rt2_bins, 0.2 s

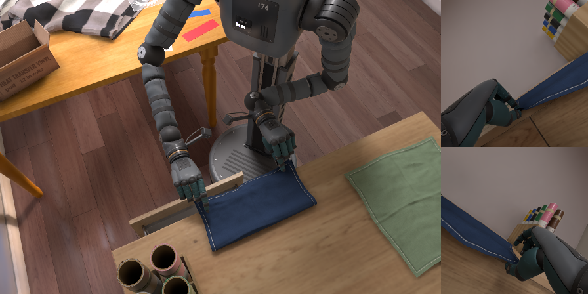R 517 72 886, 49 64 -59, 36 47 80, 22, tips 16 26 124, 15 83 125, 6 44 74, -10 40 66, -21 39 60. L 316 211 893, 50 64 -59, -36 -47 -81, 0, tips 14 -38 125, 17 -51 125, 6 -45 63, -10 -43 56, -22 -42 51. Camera 776 295 1779, -42 -26 -87, -49 87 -2

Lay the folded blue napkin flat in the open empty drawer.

0 128 127 129 128 128 128 202 128 129 128 128 128 128 128 128 128 128 128 128 128 128 128 128 128 128 128 128 128 255 128 128 128 128 128 128 128 128 128 128 128 128 128 128 128
